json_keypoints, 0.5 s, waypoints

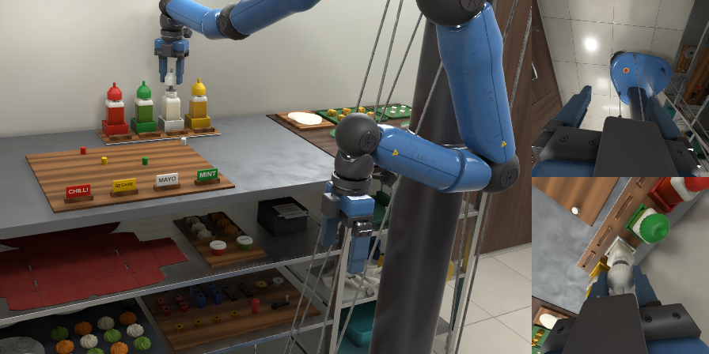R 268 -827 172, 0 0 -100, 80 -60 0, 42. L 222 216 114, 0 0 -100, 0 -100 0, 94. Base. Camera 779 1113 673, -37 -85 -38, -92 38 7
{"right": {"points": [268.7, -826.5, 292.4, 243.2, -807.9, 172.6, 292.9, -845.2, 172.3]}, "left": {"points": [221.7, 215.9, 234.1, 221.8, 158.9, 114.1, 221.8, 272.9, 114.1]}, "base": [0.0, 0.0, 0.000]}

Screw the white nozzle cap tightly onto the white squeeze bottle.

{"right": {"points": [269.1, -827.4, 280.6, 245.3, -809.9, 160.7, 291.9, -844.9, 160.5]}, "left": {"points": [221.8, 215.9, 234.1, 221.9, 158.9, 114.0, 221.9, 272.9, 114.1]}, "base": [0.1, 0.0, 0.000]}
